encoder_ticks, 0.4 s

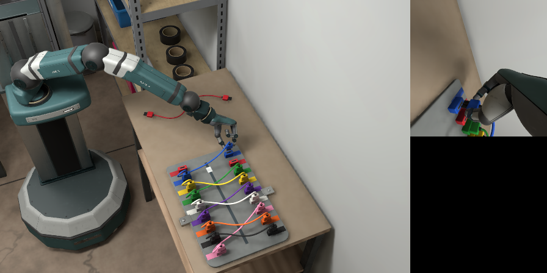R joints -54 59 61 11 -47, 539 633 73, 56 2 -83, 0 100 3, 13, tips 18 23 124, 17 58 126, 7 45 63. Torso joints 563. Base. Camera 1537 121 1434, -60 25 -76, 38 92 0
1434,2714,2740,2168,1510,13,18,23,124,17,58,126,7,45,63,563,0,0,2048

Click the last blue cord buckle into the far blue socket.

1434,2717,2740,2164,1473,0,19,40,120,19,41,119,7,45,63,563,0,0,2048
